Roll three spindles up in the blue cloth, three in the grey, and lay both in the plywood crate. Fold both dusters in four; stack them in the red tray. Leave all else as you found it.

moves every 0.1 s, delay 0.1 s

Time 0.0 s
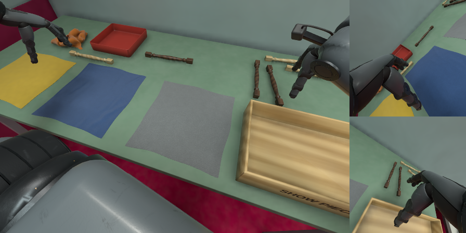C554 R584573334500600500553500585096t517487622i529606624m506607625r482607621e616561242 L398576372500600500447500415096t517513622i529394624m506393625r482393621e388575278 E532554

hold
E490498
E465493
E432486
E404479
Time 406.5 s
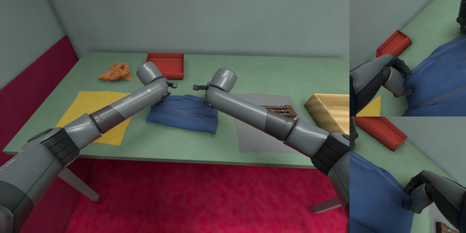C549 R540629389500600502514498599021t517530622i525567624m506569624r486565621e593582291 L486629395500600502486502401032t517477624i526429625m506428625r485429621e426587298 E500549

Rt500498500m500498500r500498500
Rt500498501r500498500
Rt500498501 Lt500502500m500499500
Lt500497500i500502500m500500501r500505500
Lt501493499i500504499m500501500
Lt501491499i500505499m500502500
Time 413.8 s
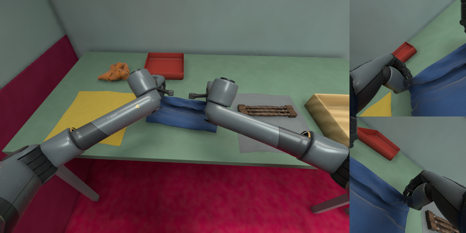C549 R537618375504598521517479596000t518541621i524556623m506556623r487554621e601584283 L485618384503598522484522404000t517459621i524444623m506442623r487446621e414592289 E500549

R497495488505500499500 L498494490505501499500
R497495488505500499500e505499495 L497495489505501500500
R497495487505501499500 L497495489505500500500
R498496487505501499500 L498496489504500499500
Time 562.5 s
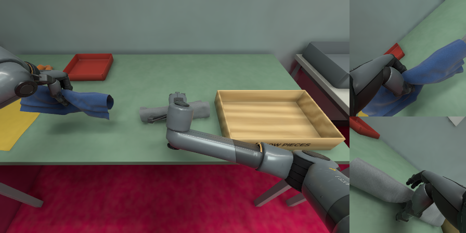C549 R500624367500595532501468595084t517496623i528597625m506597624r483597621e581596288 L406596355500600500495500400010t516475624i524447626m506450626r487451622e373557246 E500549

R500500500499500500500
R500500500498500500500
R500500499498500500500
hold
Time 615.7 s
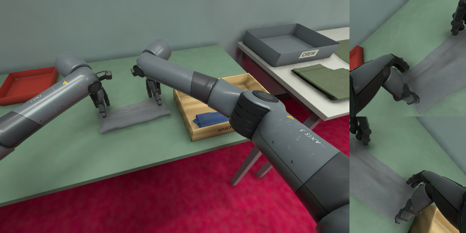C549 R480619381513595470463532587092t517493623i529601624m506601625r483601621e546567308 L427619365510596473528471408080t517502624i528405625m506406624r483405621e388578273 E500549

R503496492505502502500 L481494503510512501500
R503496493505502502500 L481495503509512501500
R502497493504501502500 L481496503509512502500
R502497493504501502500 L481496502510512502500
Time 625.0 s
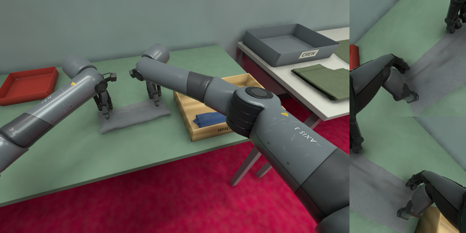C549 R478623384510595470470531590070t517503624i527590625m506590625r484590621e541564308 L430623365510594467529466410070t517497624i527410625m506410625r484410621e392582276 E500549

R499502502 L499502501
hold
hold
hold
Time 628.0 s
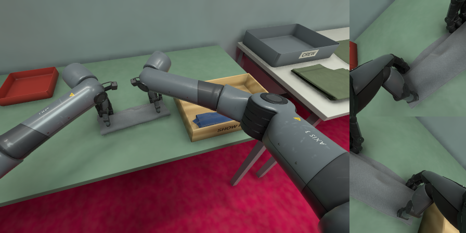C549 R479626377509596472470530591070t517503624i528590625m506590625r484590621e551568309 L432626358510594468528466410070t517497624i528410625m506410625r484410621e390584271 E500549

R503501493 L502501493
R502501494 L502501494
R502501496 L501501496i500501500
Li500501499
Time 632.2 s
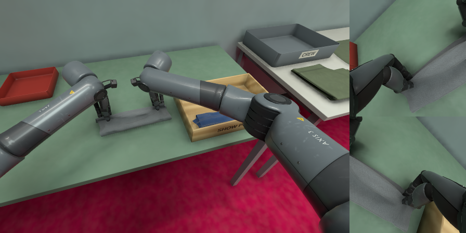C549 R480625376510595472470530591000t516535625i524549624m506549625r487548621e553568309 L431625360511594468529466410000t516465624i524451625m506449625r487452621e391584273 E500549

hold
hold
hold
R500500500501500501500 L500499500501500500500
R500499500 L500498499
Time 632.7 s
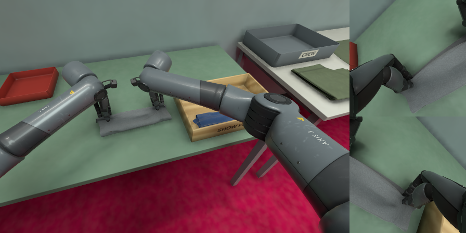C549 R480625376510595471470530591000t516535625i524549624m506549625r487548621e553568309 L431625360510594468529466410000t516465624i524451625m506449625r487452621e391584273 E500549

R501497498502500501500 L501496498503500501500
R501494497504500501500 L502494498504500501500
R501491496505500502500 L502491497505499502500
R501490495505500502500t502518495 L502490496506499502500
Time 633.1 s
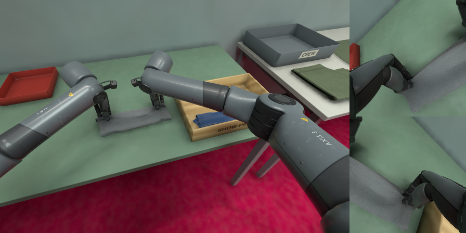C549 R480623375508596475470526592000t516535625i524549624m506549625r487548621e556569309 L431624359510595471529470409000t516465624i524451625m506449625r487452621e390584271 E500549

R502491494506500502500 L502490494506500502500
R502491492506500502500 L502490493507500502500
R502490491506500502500 L503490491507500503500
R502490490506500502500i500494498 L503490490507500503500
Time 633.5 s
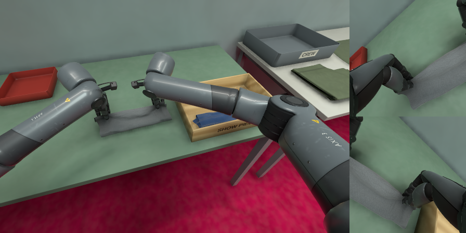C549 R481619373505599484469517594000t515536625i524549624m506549625r487548621e563569308 L432619357507598481530480407000t516465624i524451625m506449625r487452621e387584267 E500549

R502491490505500502500 L503491491507500502500
R502493492504500502500 L502493493506500502500
R501495494503500501500 L502495495504500501500
R501497497 L502496497
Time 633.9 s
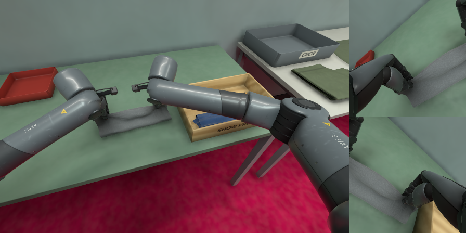C549 R481616369502600492469508595000t516536625i524550625m506549626r487548621e569570307 L433616354503600491531491405000t515465624i524451625m506449625r487452621e385583263 E500549

L500498499501500500500
L500500500
R500499499
hold
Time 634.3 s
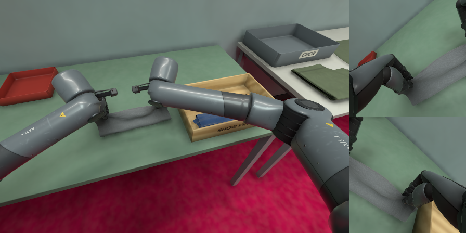C549 R482615368502600493469507595000t516536625i524550625m506549626r487548621e570570306 L433615353503600494531493405000t515465624i524451625m506449625r487452621e384583261 E500549

hold
R501500499499500500500 L500500498499500500500
R501501498498500499500 L501501497497500500500
R502502496495500498500 L502502496495500499500
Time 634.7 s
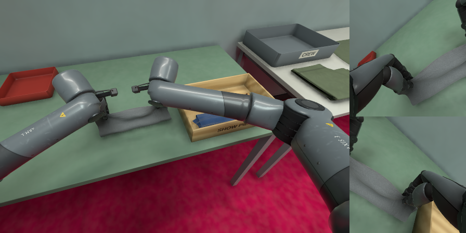C549 R482615368502600493469508595000t516536625i524550625m506549626r487548621e570570306 L434615353503600493531492405000t515465624i524451625m506449625r487452621e384583262 E500549

R502503494493500498500e497493503 L502503494493500498500
R502503492491500497500e495494503 L502504493490500497500
R503504492489500496500e492497502 L503504492489501496500
R502505493489500496500e491498502 L503505494490501496500
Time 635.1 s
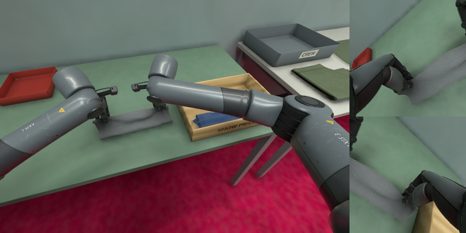C549 R483616365506598483470518594000t516536625i524550625m506549626r487548621e568569307 L434616350505598482531481407000t515465624i524451625m506449625r487452621e385583263 E500549

R502505495491500497500e492498502 L501505495491500497500
R501504496493500498500e494499501 L501504496493500498500
R500502498496500499500 L501502498495500499500
R500501498498500499500
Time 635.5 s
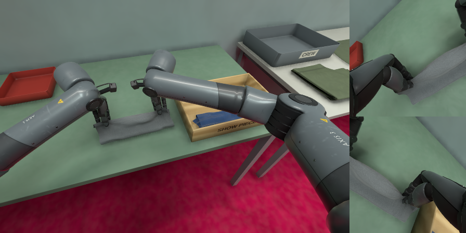C549 R484618362510595469471532590000t516536625i524550625m506549626r487548621e565568308 L436618347510595469529468410000t515465624i524451625m506449625r487452621e386583265 E500549

R500500499 L500500499
hold
hold
hold
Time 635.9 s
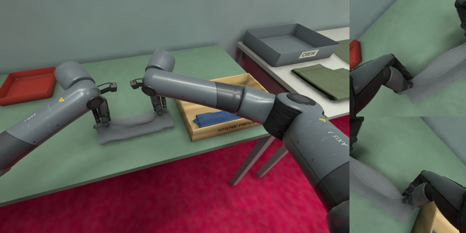C549 R484619362511594467471534589000t516536625i524550625m506549626r487548621e564568308 L435619347510594467529466411000t515465624i524451625m506449625r487452621e387583266 E500549

R500501500 L500501500
R500502501499500500500 L500502501499500499500
R500504502497500499500 L500504502497500499500
R499505502495500498500 L499505503496500499500
R499505502495500498500 L499506503495500498500
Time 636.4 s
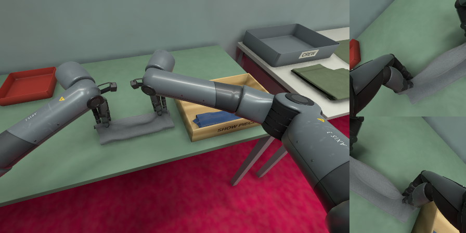C549 R484620362511593466471536589000t516536625i524550625m506549626r487548621e563568308 L435620347511593465529464411000t515465624i524451625m506449625r487452621e387584267 E500549

R499505502496500499500 L500506503495500498500
R500504502497500499500 L500504501
R501503501 L500502501498500499500
R500501500499500500500 L499501500
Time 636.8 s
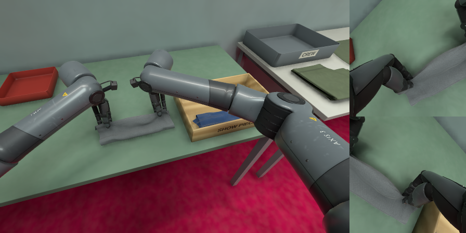C549 R483622363513590459472543586000t516536625i524550625m506549626r487548621e559568309 L435622348513590459528457414000t515465624i524451624m506449625r487452621e389584269 E500549

R500500500
L500500500
hold
Ri499494498
R500501502t502508497i500501500m500503499r499507501 L499500502t502493498i500499500m500497500r499493501
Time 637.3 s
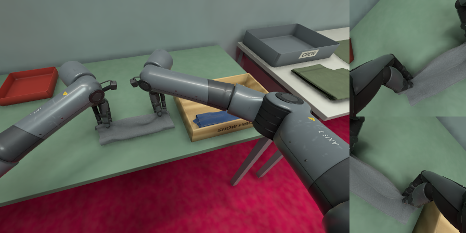C549 R483622363513590459472543586000t516536625i524550625m506549626r487548621e558568309 L435622348514590458527456414000t515465624i524451624m506449625r487452621e389584269 E500549

R499501504t501492499i501515502m500513500r498520502 L499501504t501507499i501484501m500484500r498483501
R498501505t501481499i502523501m500523501r498525502 L499501505t501517500i502475501m500479501r497472501
R498501505t501478499i502526499m500523500r498522500 L499501505t501519500i502477500m500484499r498481500
R499501505t500486499i502516497m500514499r499512498 L499501504i501485499m500488499r499492498
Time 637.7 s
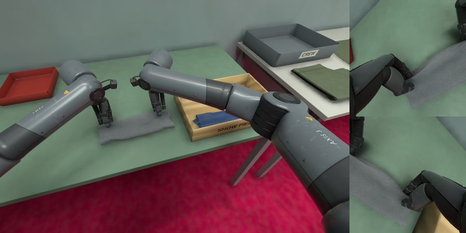C549 R483623365513590458472544586024t517525624i525566627m506567626r485570623e557568309 L435623350514590458527456414026t517475624i525433626m506432626r485430623e389584270 E500549

R499501505m500506498 L499501504r500496498
R499501505t500499500m500502499 L499501505
R498501504 L499501505
R498501505 L498501505
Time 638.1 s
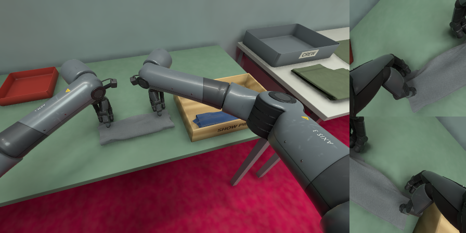C549 R482623367513590458472544586044t517516623i526577625m506576624r485577621e555567309 L434623352514590458527456414044t517483624i526423625m506423624r485424621e390584272 E500549

R498501505 L498501505
R499501505 L499501505
R499501504 L499501505
R499501504 L499501504
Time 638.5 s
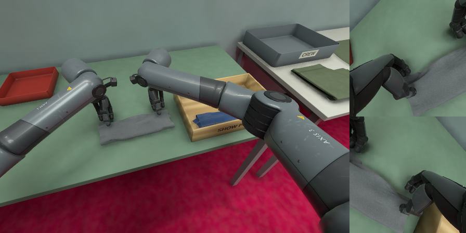C549 R482624369513590458472544586044t517516623i526577625m506577624r485578621e552567309 L433624354514590458527456414044t517484624i526423625m506423624r485423621e391584273 E500549

R498501505 L499501504
R499500505 L498501505
R499500504 L498501505
hold
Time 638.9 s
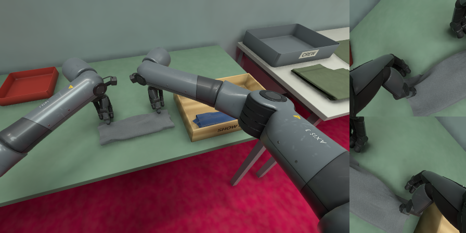C549 R481624371513590458472544586044t517516623i526577625m506577624r485578621e549567309 L433624357514590458527456414044t517484624i526423625m506423624r485423621e392584274 E500549

R500500501
hold
R500500500
Rt500499500i500501500m500501500r500501500 L500499500t500501500i500499500m500499500r500499500
R500498499502500500500 L500498499502499501500
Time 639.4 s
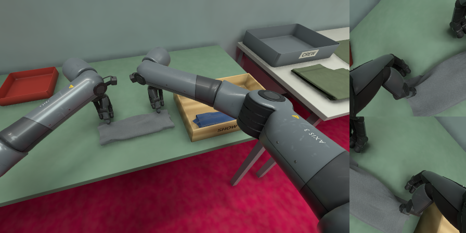C549 R481624372513590459472543586044t517516623i526577625m506577624r485578621e549566309 L433624357514590459527456414044t517484624i526423625m506423624r485423621e392584274 E500549

R501495498504500501500 L501495498504499501500
R503492496506500502500 L502491496506500502500
R504488494509501503500 L503488494509500504500
R505487491512501504500 L504487491512500505500e488496484
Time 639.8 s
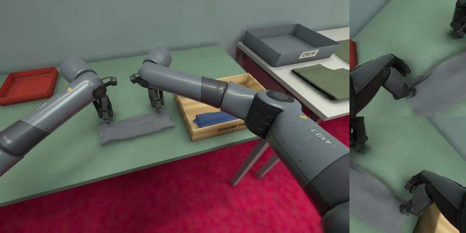C549 R482622371511593466471536589046t517516623i526578625m506578624r485578621e553567309 L433622356511593465529464412046t517484624i526422625m506422624r485422621e391584272 E500549

R506488488514500504500 L505487487514500505500e486496480
R507491484514500504500e535503494 L506490483515500504500
R508494481514501505500 L507494481514501504500
R509497479514501505500 L508497480514501505500
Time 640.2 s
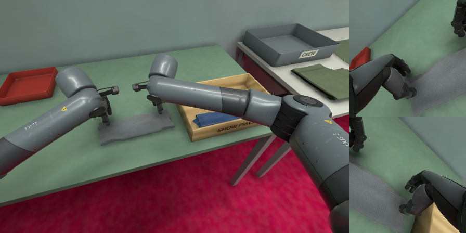C549 R484617366505599486471515594046t517515623i526578625m506578624r485578621e568569307 L435617351505599486531485406046t517484624i526422625m506422624r485422621e385583264 E500549

R510500479513500504500 L508499479513501505500
R509502481511500504500 L508501480512501504500
R507503484510501503500 L506504483510500503500
R505506487508501502500 L505506487508500502500
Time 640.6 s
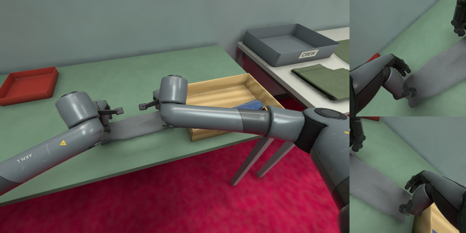C549 R488617358498600506471494596046t517515623i526578625m506578624r485578621e581573302 L438617343498600506530506405046t517484624i526422625m506422624r485422621e381583254 E500549

R504509490505500502500 L504509491505500501500
R503510494503500501500 L503510493504500501500
R502511495503500501500 L502511494503500501500
R501510495 L501510495502500501500
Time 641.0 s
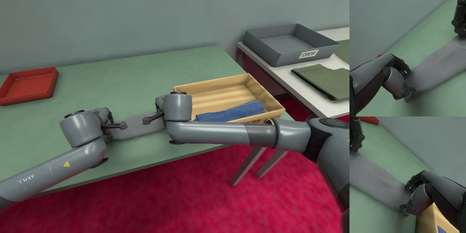C549 R489620354496599514472486595046t517515623i526578625m506578624r485578621e585577298 L440621339496599514529515406046t517484624i526422625m506422624r485422621e381585248 E500549

R502509495502500500500 L502509496
R501506497 L502506497501500500500
R501504499 L501503499
R500502500500500501500 L500502499
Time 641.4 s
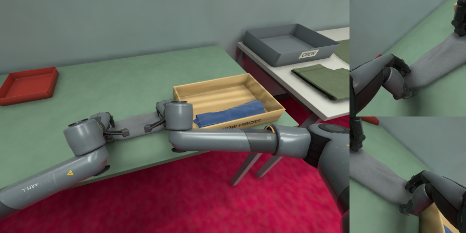C549 R490624353496599516472483594046t517515623i526578625m506578624r485578621e587580296 L441624337495599516529517406046t517484624i526422625m506422624r485422621e381586246 E500549

hold
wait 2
R501500500 L500500500
R501502500 L500502500
R500503500 L500503500
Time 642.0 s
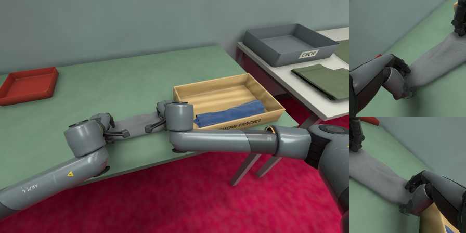C549 R490624353495598516472483594046t517515623i526578625m506578624r485578621e587580296 L440624337495599516529517406046t517484624i526422625m506422624r485422621e381587246 E500549

R500503500 L500503500
R500502499 L500502500
R500502499 L500502500
hold
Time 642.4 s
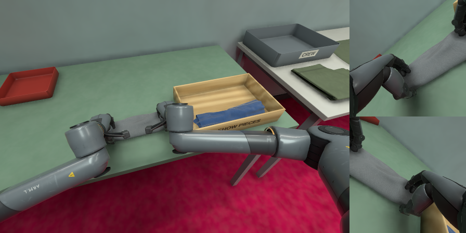C549 R490625353495598517472483594046t517515623i526578625m506578624r485578621e587581296 L441625337495599516529517406046t517484624i526422625m506422624r485422621e382587246 E500549

L500501500
Rm500500501
L500501500
Ri500499500m500500501
hold
L500501500500500500500
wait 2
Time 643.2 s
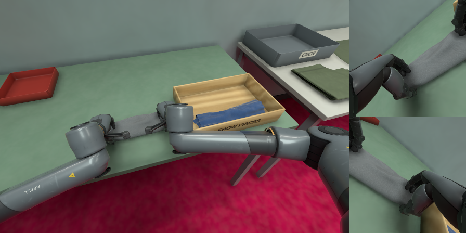C549 R490625353495598517472482594046t517515623i526578625m506578625r485578621e587581296 L440626337495598517529517406046t517484624i526422625m506422624r485422621e382587246 E500549

R500501500t500505500i500495500m500495500r500495500 Lt500494500i500505500m500505501r500504500
R500501499 L500501499m500505500
R501501498t500505500i500495500m500495500r500495500 L500501498i499506500m500505500r500504500
R501501497t500504500i500496500m500495500r500496500 L501501497t500495500i499506500m500505500r500504500
R501501497t500504500i500495500m500495500r500496500 L501501497i499506500m500505500r500504500
